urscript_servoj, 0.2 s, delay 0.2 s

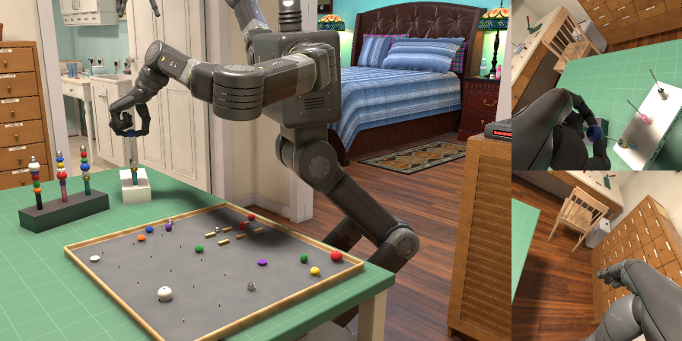R joints 3 129 31 91 120 -77 21, 418 -371 478, 0 0 -100, 100 0 0, 96, tips 15 -12 123, 21 106 124, 4 106 125, -13 107 122, -28 104 102. L joints 87 46 -77 118 61 -76 50, 477 113 163, 0 1 -100, -92 38 1, 7, tips 18 -31 106, 18 -62 108, 7 -45 63, -10 -43 56, -22 -42 51. Torso joints 258. Base. Camera 479 1350 423, -24 -93 -28, -97 26 -1
servoj([0.0573, 2.2441, 0.5430, 1.5958, 2.0936, -1.3478, 0.3580]) # right
rq_move(0) # right
set_thumb([0.015, -0.012, 0.123]) # right
set_index([0.021, 0.106, 0.124]) # right
set_middle([0.004, 0.106, 0.125]) # right
set_ring([-0.013, 0.107, 0.122]) # right
set_little([-0.028, 0.104, 0.102]) # right
servoj([1.5168, 0.7948, -1.3417, 2.0546, 1.0680, -1.3178, 0.8746]) # left
rq_move(235) # left
set_thumb([0.018, -0.031, 0.106]) # left
set_index([0.018, -0.062, 0.108]) # left
set_middle([0.007, -0.045, 0.063]) # left
set_ring([-0.010, -0.043, 0.056]) # left
set_little([-0.022, -0.042, 0.051]) # left
set_torso([0.258])
set_base([0.000, 0.000, 0.0000])

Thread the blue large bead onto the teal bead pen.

servoj([1.5137, 0.7820, -1.3400, 2.0475, 1.0594, -1.3129, 0.8828]) # left
rq_move(255) # left
set_thumb([0.017, -0.033, 0.105]) # left
set_index([0.019, -0.057, 0.106]) # left
set_little([-0.021, -0.042, 0.051]) # left
